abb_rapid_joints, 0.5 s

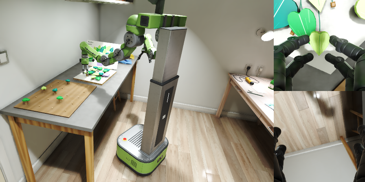R joints 36 -19 82 53 112 157 63, 410 -430 135, 0 1 -100, 97 24 0, 126, tips 18 -74 147, 18 74 147, -18 74 147, -18 -74 147. L joints 3 38 10 57 131 133 93, 639 225 63, 1 0 -100, -81 58 0, 31, tips 18 23 147, 18 -24 147, -18 -18 145, -18 19 145. Torso joints 702. Base. Camera -708 1168 714, 53 -72 -45, -77 -63 10
T_ROB_R: MoveAbsJ [35.5,-18.9,82.2,52.9,112.2,157.4,62.8], vmax, fine, tool0;
T_ROB_R: g_MoveTo 126.1;
T_ROB_R: Set_thumb [18.4,-73.8,146.7];
T_ROB_R: Set_index [18.4,73.7,146.7];
T_ROB_R: Set_middle [-18.4,73.7,146.7];
T_ROB_R: Set_ring [-18.4,-73.7,146.7];
T_ROB_L: MoveAbsJ [2.8,37.7,10.5,57.3,131.1,132.8,92.6], vmax, fine, tool0;
T_ROB_L: g_MoveTo 30.9;
T_ROB_L: Set_thumb [18.4,23.2,146.8];
T_ROB_L: Set_index [18.4,-23.7,146.7];
T_ROB_L: Set_middle [-18.4,-18.5,145.4];
T_ROB_L: Set_ring [-18.4,18.7,145.5];
Set_torso [701.5];
Set_base [0.0,0.0,0.0];

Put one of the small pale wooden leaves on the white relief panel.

T_ROB_R: MoveAbsJ [35.5,-18.9,82.2,52.9,112.1,157.4,62.8], vmax, fine, tool0;
T_ROB_L: MoveAbsJ [2.8,37.4,10.7,57.5,130.7,133.2,92.3], vmax, fine, tool0;
T_ROB_L: g_MoveTo 33.5;
T_ROB_L: Set_thumb [18.4,24.2,146.8];
T_ROB_L: Set_index [18.4,-25.0,146.7];
T_ROB_L: Set_middle [-18.4,-20.4,145.4];
T_ROB_L: Set_ring [-18.4,20.7,145.5];
Set_base [-0.1,0.0,0.0];
